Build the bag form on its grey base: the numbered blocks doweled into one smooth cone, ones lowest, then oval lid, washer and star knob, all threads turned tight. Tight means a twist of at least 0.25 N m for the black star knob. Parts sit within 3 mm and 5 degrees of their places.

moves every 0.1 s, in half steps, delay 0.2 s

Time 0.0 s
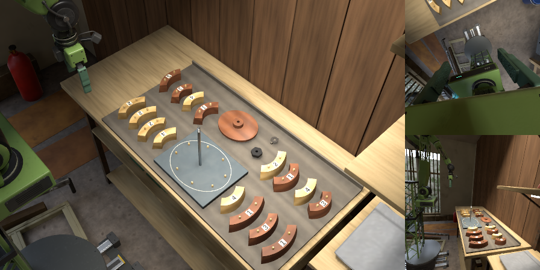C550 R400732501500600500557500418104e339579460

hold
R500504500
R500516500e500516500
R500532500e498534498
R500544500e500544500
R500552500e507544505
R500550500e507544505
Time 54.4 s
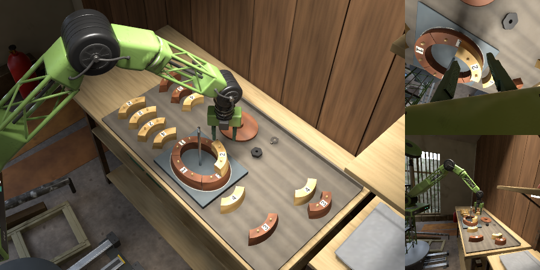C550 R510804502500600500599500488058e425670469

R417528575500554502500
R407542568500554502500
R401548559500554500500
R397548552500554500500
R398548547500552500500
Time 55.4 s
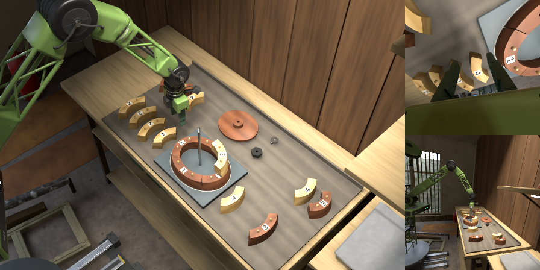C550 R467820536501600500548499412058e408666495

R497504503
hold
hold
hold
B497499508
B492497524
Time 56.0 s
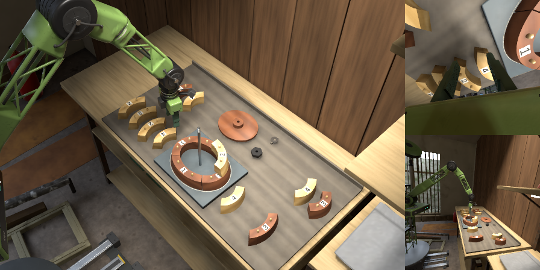C550 R463823538500600500543500410058e407667497

R498498500 B487494542
B482493555
B480494560
B481494558
B485496548
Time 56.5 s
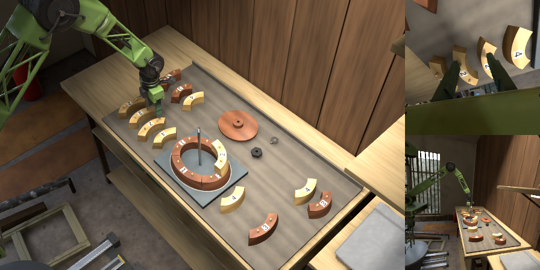C550 R441823556500600500554500416058e393667506

B490499531
hold
hold
hold
hold
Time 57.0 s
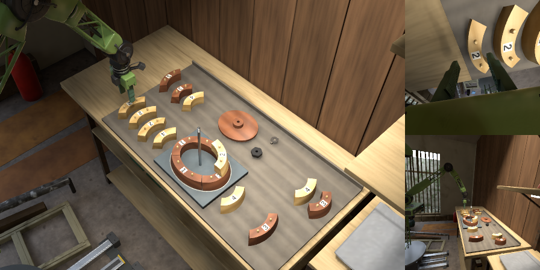C550 R417822570500600500564500423058e372667517

hold
hold
hold
R500518498
R498538496
R498554496500502500500
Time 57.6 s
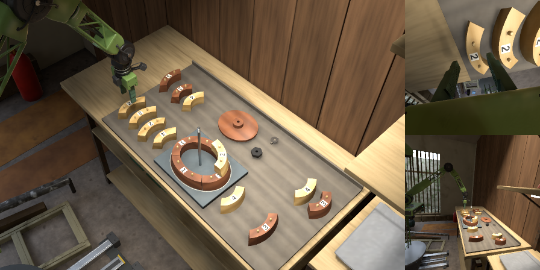C550 R418822570500600500564500423058e373667517

R498556498
R500546498
R500532500
R500514500
hold
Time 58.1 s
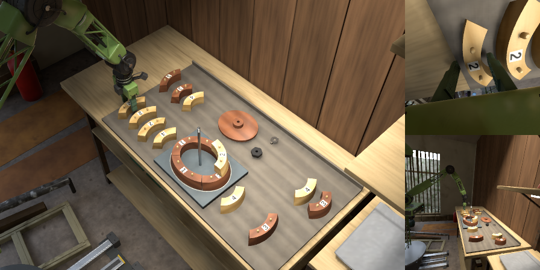C550 R417835569500600500564500423058e377674521

hold
hold
R500500500500500500462
hold
hold
hold
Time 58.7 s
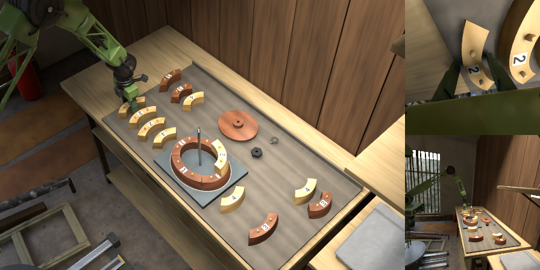C550 R417837569500600500564500423056e378675522

hold
hold
hold
hold
R500498500
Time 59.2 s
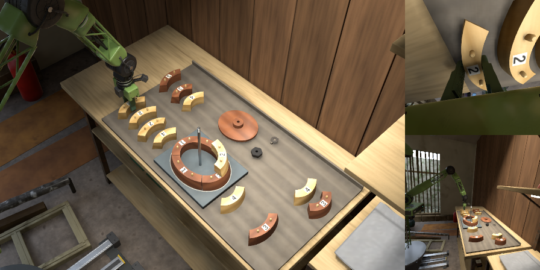C550 R417837569500600500564500423034e378675522

R500494500
R500482498
R504466496500502500500
R514448488500506500500
R530434477500512500500
R553434459500518500500
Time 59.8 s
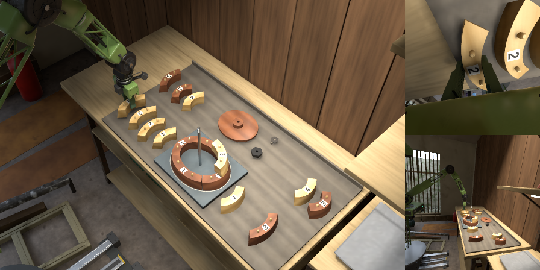C550 R418832569500600500563500422034e377673520

R573444443500526500500
R589464432500532500500
R599478424500536500500
R605486420500538500500
R607488418500538500500
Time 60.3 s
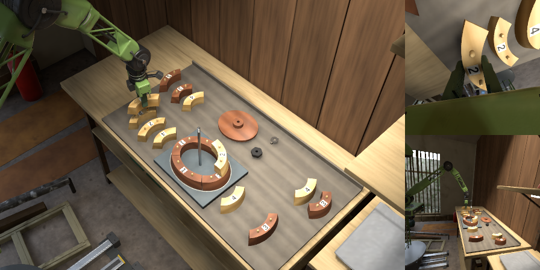C550 R436818555500600500544500410034e382665506

R605490418498538500500
R605490420498538500500
R605492420500538498500
R603492418500538498500
R595496426500534500500
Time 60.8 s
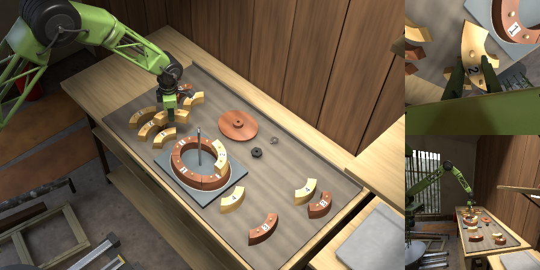C550 R465815533499600500509500400034e398667491

R583502437500530500500
R565510453500522498500
R541516469500514498500
R518516484498508500500
R506510494
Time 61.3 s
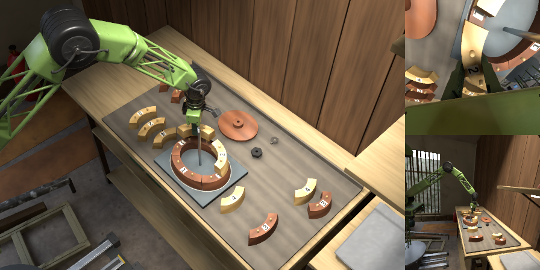C550 R487816517500600500482500402034e411673478

R502506500
hold
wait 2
R498500498
R498500494
R500502492
